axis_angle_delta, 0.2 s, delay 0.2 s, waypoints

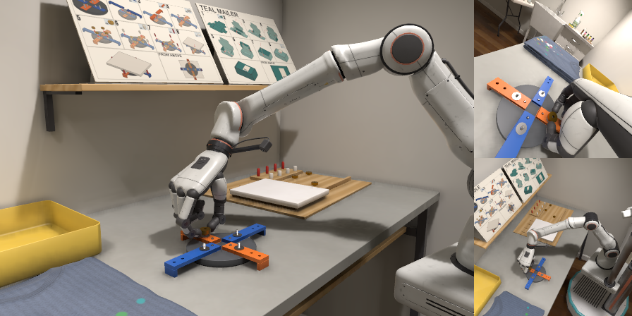R 478 491 26, 0 -1 -100, -24 97 -1, 12, tips 24 43 155, 26 89 156, 9 64 98, -14 59 89, -31 58 80. Base. Camera -263 913 358, 81 -56 -18, -57 -82 0

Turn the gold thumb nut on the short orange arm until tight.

position: -0.1 0.0 0.1; rotation: 0.44 -0.90 -0.06 0.3; gripper: 0.6; thumb: -1.7 0.5 -0.1; index: 1.6 -0.5 -0.1; middle: 0.0 0.0 -0.1; ring: 0.0 0.0 0.0; little: 0.1 0.0 0.0
base: 0.0 0.0 0.0
